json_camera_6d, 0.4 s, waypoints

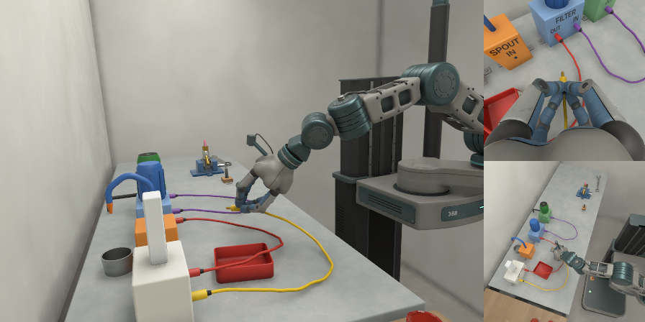R 6 106 892, -62 67 41, 74 34 57, 6, tips 0 -10 158, 10 0 159, 0 15 157, -16 0 157. Base. Camera 391, -6 -98 -21
{"arm": {"position": [0.006, 0.106, 0.892], "rotation": [-0.244, -0.658, 0.712, 0.744, 0.344, 0.572], "gripper": 0.006, "thumb": [0.000, -0.010, 0.158], "index": [0.010, 0.000, 0.159], "middle": [0.000, 0.015, 0.157], "ring": [-0.016, 0.000, 0.157]}, "base": [0.000, 0.000, 0.000]}

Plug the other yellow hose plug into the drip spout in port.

{"arm": {"position": [-0.030, 0.131, 0.852], "rotation": [-0.488, -0.627, 0.607, 0.553, 0.315, 0.771], "gripper": 0.000, "thumb": [0.000, -0.003, 0.155], "index": [-0.001, 0.000, 0.153], "middle": [0.000, 0.008, 0.154], "ring": [-0.010, 0.000, 0.154]}, "base": [0.000, 0.000, 0.000]}
